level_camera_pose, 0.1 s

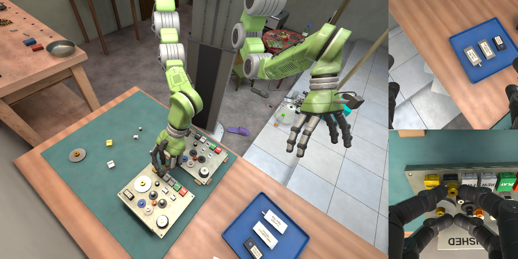R -63 596 281, -27 90 -33, 78 0 -63, 10, tips 19 -13 146, 18 13 147, -18 7 145, -18 -8 145. L 367 398 265, 15 77 -62, -97 0 -24, 126, tips 18 74 147, 18 -74 147, -18 -74 147, -18 74 147. Base. Camera 1518, 6 80 60, 100 -8 0
R484649320473590467578500437010t500500500i500500500m500500500r500500500 L592600316515577438403500476126t500500500i500500500m500500500r500500500 B500500500

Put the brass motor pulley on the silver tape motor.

R497648320473591467578500437000t500503499i500495498m500499500r500500499 L592599316
